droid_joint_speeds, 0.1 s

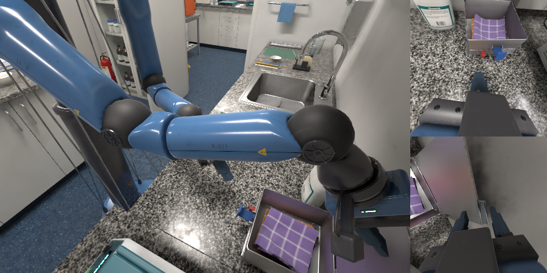R joints 0 46 64 -4 -60 -85, 848 -226 283, 77 -6 -64, 64 -5 77, 52. L joints -36 6 96 -15 -59 20, 545 -66 92, 67 -22 -71, -32 -95 0, 0. Torso joints 815. Base. Camera 614 -431 580, -28 70 -66, 93 38 1

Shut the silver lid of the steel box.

[-0.02, -0.37, 0.71, 0.00, -0.34, -0.01, 0.48, 0.00, 0.00, 0.00, 0.00, 0.00, 0.00, 1.00, 0.000, 0.000, 0.000, 0.00]
